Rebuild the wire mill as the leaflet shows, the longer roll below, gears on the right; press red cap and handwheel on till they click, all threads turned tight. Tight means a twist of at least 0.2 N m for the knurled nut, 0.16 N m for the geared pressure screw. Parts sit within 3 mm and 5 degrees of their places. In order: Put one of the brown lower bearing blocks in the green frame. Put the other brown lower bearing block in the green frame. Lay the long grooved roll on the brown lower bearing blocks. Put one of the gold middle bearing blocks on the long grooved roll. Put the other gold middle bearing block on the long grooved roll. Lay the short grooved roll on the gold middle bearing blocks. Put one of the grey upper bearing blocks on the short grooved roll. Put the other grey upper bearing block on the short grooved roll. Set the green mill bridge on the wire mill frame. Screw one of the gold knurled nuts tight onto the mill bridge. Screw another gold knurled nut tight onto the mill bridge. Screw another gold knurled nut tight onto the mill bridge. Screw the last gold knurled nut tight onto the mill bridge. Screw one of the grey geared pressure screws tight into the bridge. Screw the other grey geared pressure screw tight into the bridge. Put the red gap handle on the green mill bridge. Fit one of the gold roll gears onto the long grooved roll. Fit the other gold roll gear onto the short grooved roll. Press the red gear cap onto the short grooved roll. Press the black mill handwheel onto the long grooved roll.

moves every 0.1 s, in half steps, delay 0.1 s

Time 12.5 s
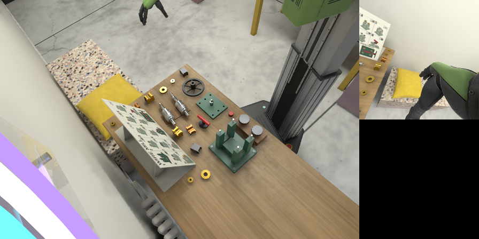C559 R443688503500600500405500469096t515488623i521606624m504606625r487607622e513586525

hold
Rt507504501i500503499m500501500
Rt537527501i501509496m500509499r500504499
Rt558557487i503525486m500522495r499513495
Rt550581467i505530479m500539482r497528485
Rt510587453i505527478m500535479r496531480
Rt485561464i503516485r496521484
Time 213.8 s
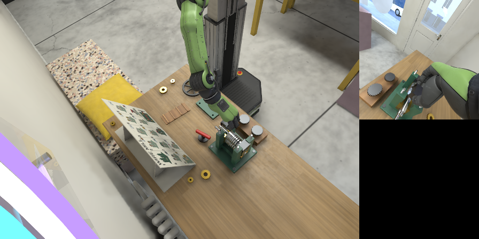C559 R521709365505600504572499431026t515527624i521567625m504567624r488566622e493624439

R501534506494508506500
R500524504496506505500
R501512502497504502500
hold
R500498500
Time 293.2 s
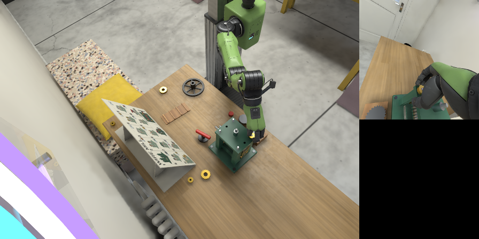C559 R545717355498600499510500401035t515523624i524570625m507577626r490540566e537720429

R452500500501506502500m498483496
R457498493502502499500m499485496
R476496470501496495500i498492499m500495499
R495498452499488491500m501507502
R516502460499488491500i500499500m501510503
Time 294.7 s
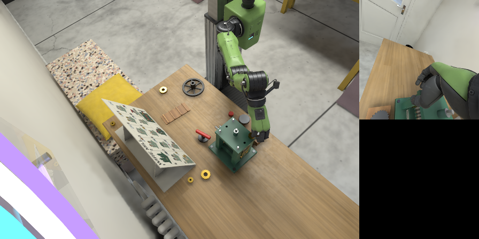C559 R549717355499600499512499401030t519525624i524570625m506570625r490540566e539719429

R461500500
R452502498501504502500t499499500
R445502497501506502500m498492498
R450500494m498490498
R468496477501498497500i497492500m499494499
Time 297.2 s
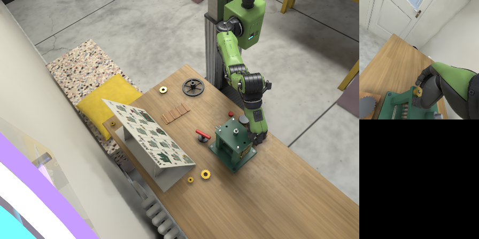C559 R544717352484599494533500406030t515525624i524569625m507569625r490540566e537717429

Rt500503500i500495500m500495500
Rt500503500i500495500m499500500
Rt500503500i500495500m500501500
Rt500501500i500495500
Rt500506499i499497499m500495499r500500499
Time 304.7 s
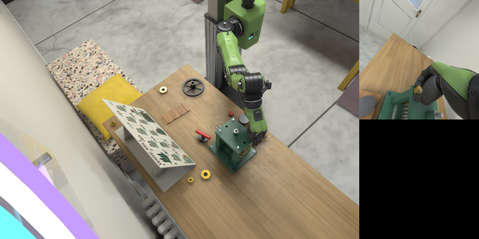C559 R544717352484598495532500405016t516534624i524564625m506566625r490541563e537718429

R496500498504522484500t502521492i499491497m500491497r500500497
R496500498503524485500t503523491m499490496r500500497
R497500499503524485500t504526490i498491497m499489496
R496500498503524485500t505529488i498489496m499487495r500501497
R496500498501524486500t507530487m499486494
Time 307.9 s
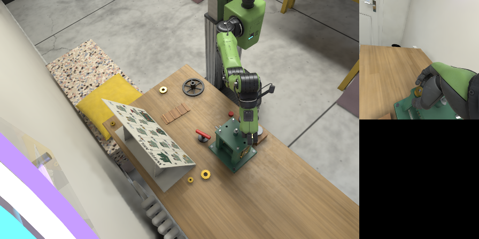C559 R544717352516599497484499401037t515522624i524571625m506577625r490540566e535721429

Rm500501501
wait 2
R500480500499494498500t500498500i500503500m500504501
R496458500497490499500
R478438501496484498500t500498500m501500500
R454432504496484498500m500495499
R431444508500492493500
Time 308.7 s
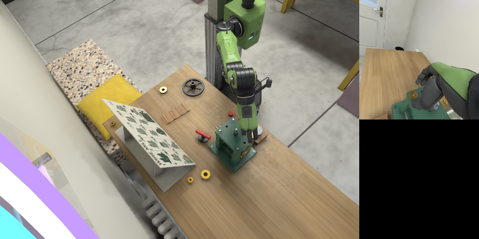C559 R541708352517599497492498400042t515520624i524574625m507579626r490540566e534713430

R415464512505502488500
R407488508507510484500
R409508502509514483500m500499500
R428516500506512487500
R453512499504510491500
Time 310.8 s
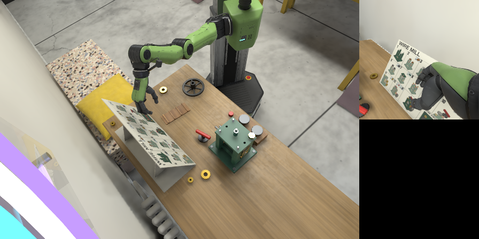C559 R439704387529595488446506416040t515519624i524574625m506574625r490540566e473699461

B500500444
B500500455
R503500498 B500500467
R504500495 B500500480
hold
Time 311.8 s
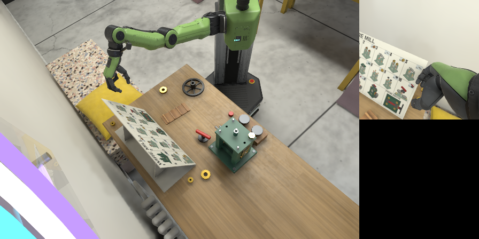C559 R408704414526595483430506429040t515519624i524574625m506574625r490540566e456699480

R473530509504504502500
R456552512507506508500
R448570510510508510500
R450582501512508514500
R458588492513506515500
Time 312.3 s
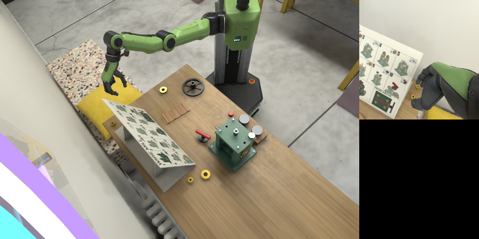C559 R398717417520597487426506433040t515519624i524574625m506574625r490540566e452708480

R466592485513504515500
R471592482513504515500
R480592474512504516500
R489588469507506517500
R499568470505504513500
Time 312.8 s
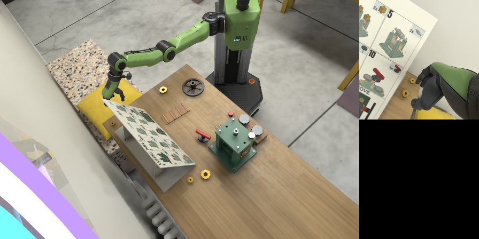C559 R390739413507600498423504436040t515519624i524574625m506574625r490540566e452720477

R503544477502502508500
R503518489500500504500
R501504497
hold
hold
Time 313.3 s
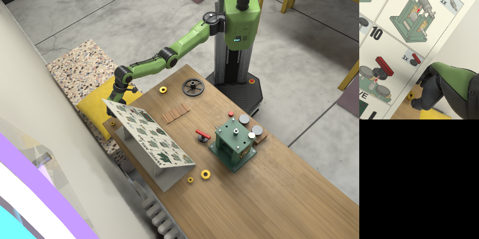C559 R389750408500600500422500438040t515519624i524574625m506574625r490540566e453728475

hold
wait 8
R500514500500506500500t500503500i499499500m500499500
R502528499500510500500t501509498i499496499m500497499r500500499
R502542496500514500500t500504500i500498500m500499500r499500500
R503544498500514500500t500498500i501500500r500500501
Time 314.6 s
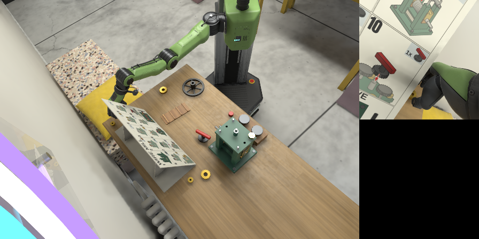C559 R390754408500600500419500442033t515525624i523572625m506572625r490540565e453731475

R502538499500512500500i500501501r500500501
R500524500500508500500
R500512500
hold
hold
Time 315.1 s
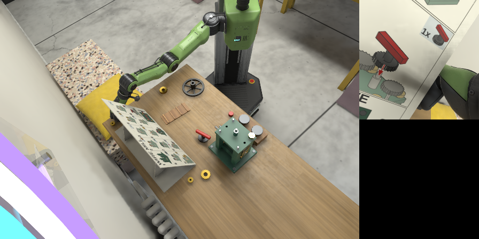C559 R390761408500600500414500448037t515521624i523572626m506573625r490540566e453737476

hold
R500476500500492500500t500499500i500502499m500502500
R500452500500484500500
R501444502500482500500m500501500
R501452502500484500500t500499500i500501500
R500472500500490500500
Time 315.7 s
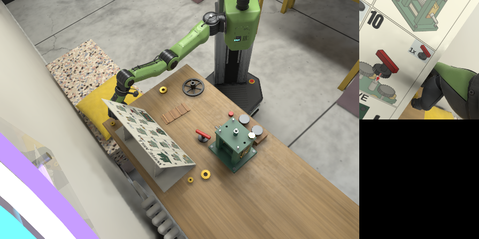C559 R390753408500600500419500441039t515520624i523574625m506575625r490540566e453731475

hold
hold
hold
hold
R499478505497498499500
R495454512494498497500
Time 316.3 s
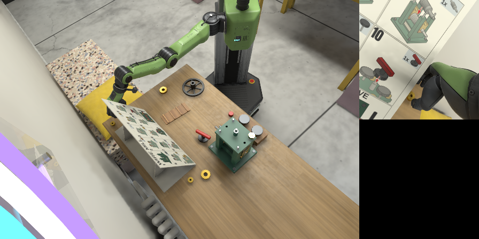C559 R390750408500600500422500437040t515520624i523575625m506574625r490540566e453728475

R491428524489504493500
R488412535483510491500
R488402539480516489500
R493402539476518486500
R493402539476518486500
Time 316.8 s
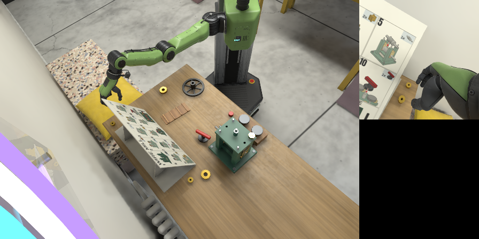C559 R387730414506599488418498442040t515519624i523575625m506574625r490540566e451718479

R495404540474516487500
R495402540474516487500
R495408540472516488500
R496428533478512490500
R499454522485508495500
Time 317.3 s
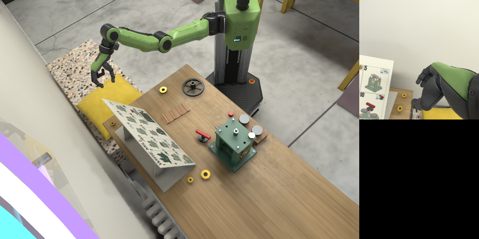C559 R386704424514592463410496457040t515519624i523575625m506574625r490540566e449708485

R501478509494504497500
hold
hold
hold
B500500502
B500500509
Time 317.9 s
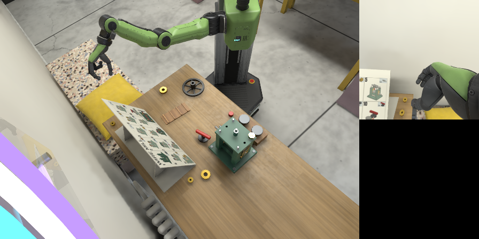C559 R386698426515588456408496460040t515519624i523575625m506574625r490540566e448705486

B500500521
R502500496 B500500533
R504500495 B500500543
B500500551
B500500559
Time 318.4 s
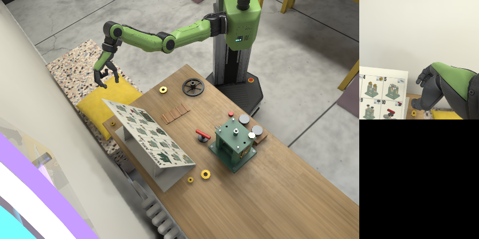C559 R398698412519588457412496452040t515519624i523575625m506574625r490540566e455705477

R503498498 B500500566
B500500573
B500500577
B500500579
B500500580
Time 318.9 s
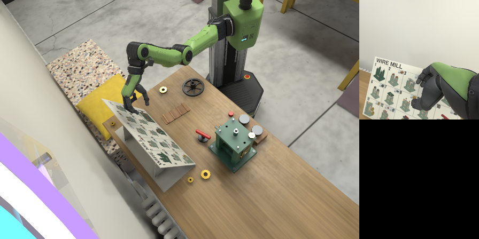C559 R438698376529588463427496432040t515519624i523575625m506574625r490540566e477705454

B500500580
R502500499500498500500 B500500578
B500500575
R501498502500500500500 B500500570
R499498503 B500500563
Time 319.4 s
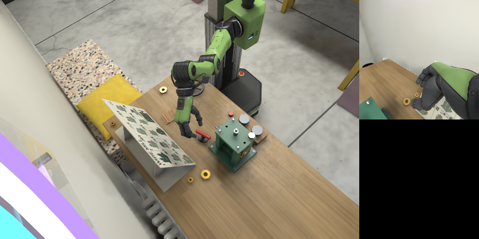C559 R495698349538589474451496413040t515519624i523575625m506574625r490540566e509705435

B500500555
B500500547
R496500500 B500500538
B500500527
R496498500 B500500515
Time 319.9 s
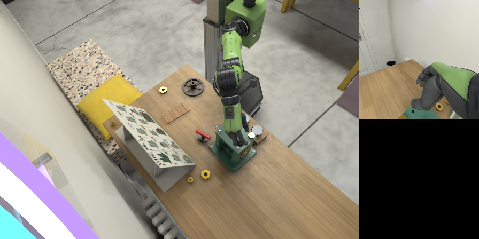C559 R535698341543589482468496405040t515519624i523575625m506574625r490540566e533705428

R494498501 B499500505
B492500501
B481500500
B469500500
B459500499
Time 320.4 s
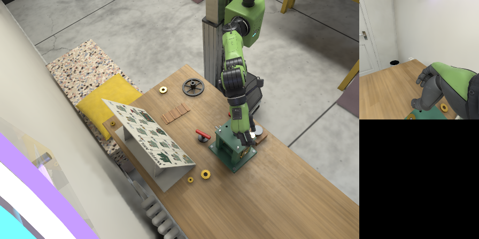C559 R538698343543589483471496404040t515519624i523575625m506574625r490540566e533705430

B449500500
B442500500
R499498503 B437500500
B434500500
B434500501
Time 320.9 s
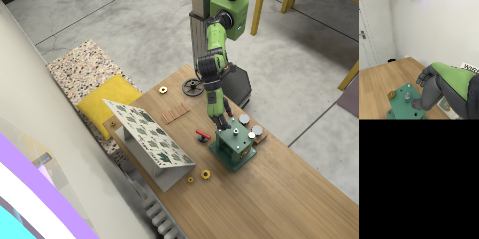C559 R514698364543589483471496404040t515519624i523575625m506574625r490540566e507705452

B435500501
B439500500
B446500500
B455500500
B464500501
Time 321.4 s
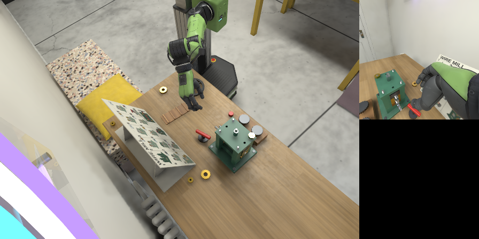C559 R492698384543588483471496404040t515519624i523575625m506574625r490540566e487705470

B475500501
B487500500
B497500495
B501500482
R499502498 B501500465
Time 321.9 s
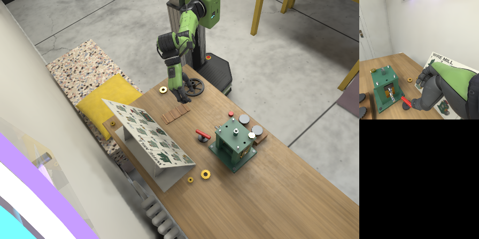C559 R483698391543588483471496404040t515519624i523575625m506574625r490540566e478705477

R492498502 B500500449
R490498503 B500500438
R497498502500502500500 B500500432
B500500431
B500500435
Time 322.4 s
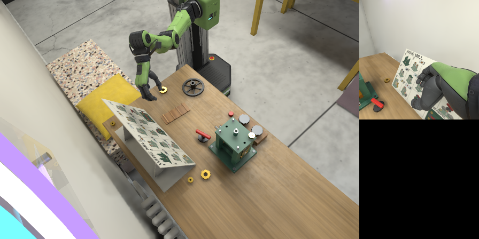C559 R443698398539589475453496412040t515519624i523575625m506574625r490540566e455705483

B500500444
B500500457
B500500473
R505500497 B500500489
R507500496
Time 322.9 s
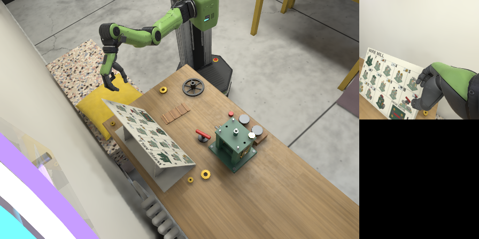C559 R406698412534588468437496422040t515519624i523575625m506574625r490540566e434705493

hold
hold
hold
R498502501
R494520506507500500500
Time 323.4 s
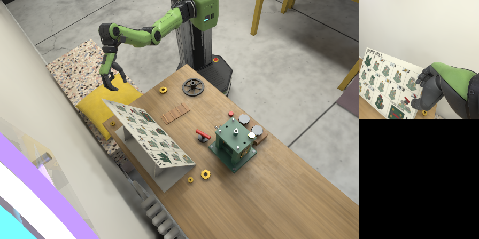C559 R406698411533589468437496422040t515519624i523575625m506574625r490540566e434705493

R488544511515500503500
R476570519525502507500
R468590525528502509500
R462596522529500513500
R458596515527498519500
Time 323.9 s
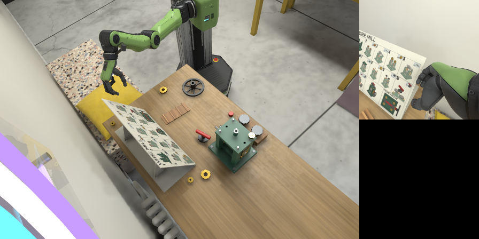C559 R402712416529594482436505423040t515519624i523575625m506574625r490540566e431712493

R458596499521496525500
R459596482514496529500
R471598466509494527500
R485594458504492523500
R499572462500492516500
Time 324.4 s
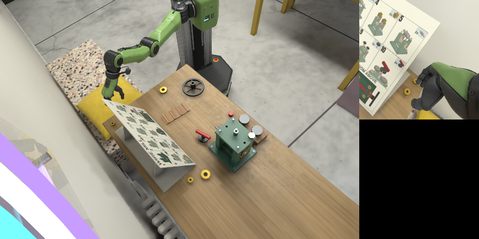C559 R390738414509600499438505422040t515519624i523575625m506574625r490540566e428724492

R505546472499494510500
R504520486
hold
hold
hold
hold
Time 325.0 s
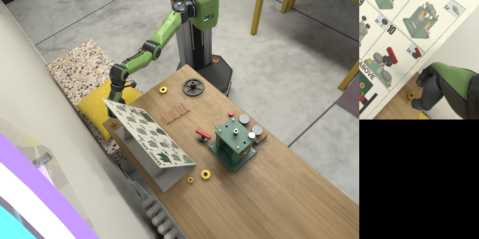C559 R390750408500600500441500419040t515519624i523575625m506574625r490540566e430728491

hold
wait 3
R502514499500506500500t500502500m500499500
R502528499500512500500t501510499i500496500m500496499r500500498
R502540499500518500500t500503500i500499500m500499500r500500499
R500544500500518500500t501511498i500495500m500495499r500500498
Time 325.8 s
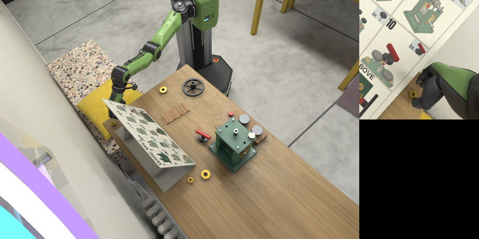C559 R390754408500600500436500423033t515525624i523573625m506572625r490540565e430730491

R501538502500514500500t500495501i500500501m500501501r500500501
R501526502500510500500
R501512502t499493501i500502500
R500504500500502500500
hold
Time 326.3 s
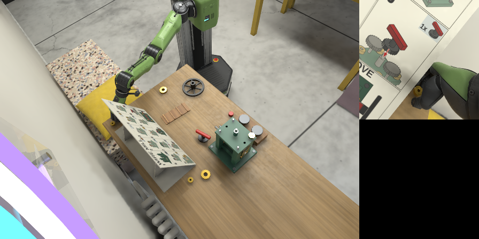C559 R390761408500600500429500430036t515521624i523572625m506573625r490540566e430736492

hold
Rt500505500i500496500m500496500
Rt500511500i500489500m500489500
Rt500507499i500498500m500497499
Rt501514497i499495499m500494498r500500497
Rt502518495i499493498m500492497
R500500500r500500497
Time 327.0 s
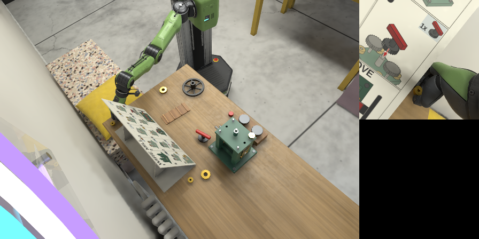C559 R390761408500600500428500430022t515530624i523566625m506566624r490540565e430736492

Ri499492498r500500497
Rt500511497i499493498m499494498
Rt500508498i499494499m499496499r500500497
Rr500501497
Ri500495499
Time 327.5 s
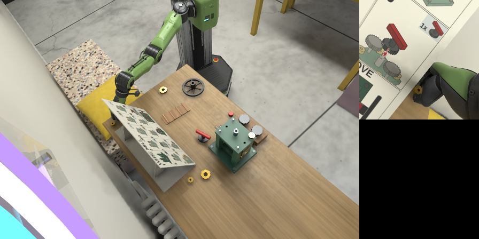C559 R390761408500600500428500430018t516532624i523566625m506564625r490540560e430736492

R500498500r500501497
R500482500500492500500t500510497i500494498m500495498r500501498
R501460502500486500500
R494430510499484498500
R488410519495484496500r500501499
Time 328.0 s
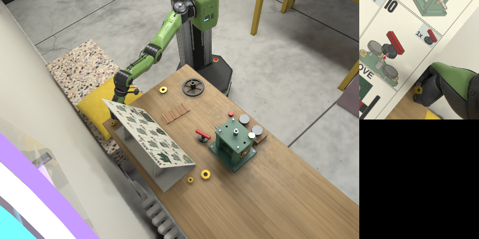C559 R390757408500600500432500427018t515532624i524565625m506564625r490542556e430734491

R488404528493490495500
R493404532492496498500
R502404531489494502500
R511402526490490506500
R517402520485488511500
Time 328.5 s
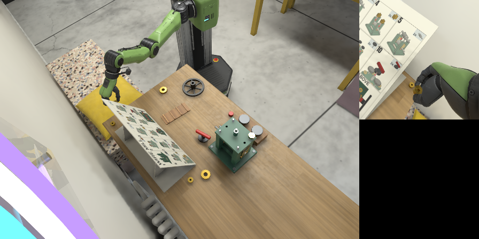C559 R388732415502600494439497421018t515531624i524565625m506564625r490543556e427724493

R520402514481486516500i499494499
R523402508478484518500t501511497
R524406505479484519500
R518426503482486517500
R514452501488490511500
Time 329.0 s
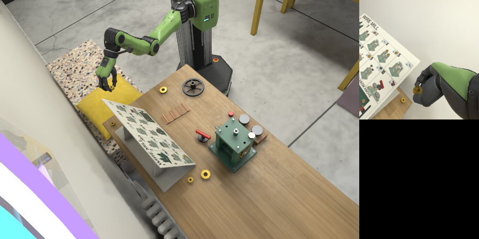C559 R393706417490597476452474416018t515532624i524565625m506564625r490543556e429721492

R507476500
hold
R500498500
R500500500500500500500
R502498499
R500490500e500492500
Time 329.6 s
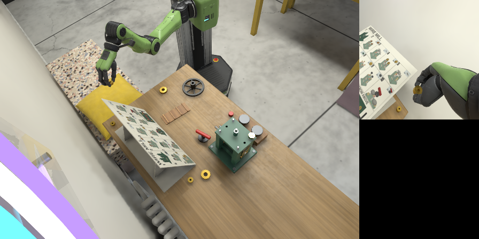C559 R394699417487595470458468415018t515531624i524565625m506564625r490543556e430719492

R501474502e500476500
R501456502e500460500
R500446500e500452500
R502442499e500450500
R502446499e500452500
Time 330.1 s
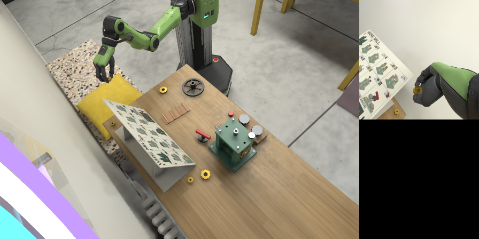C559 R394691418487594470458467415018t515531624i524565625m506564625r490543556e430711492

R502454499e500456500
R499468498e500464500
R499484498
hold
hold
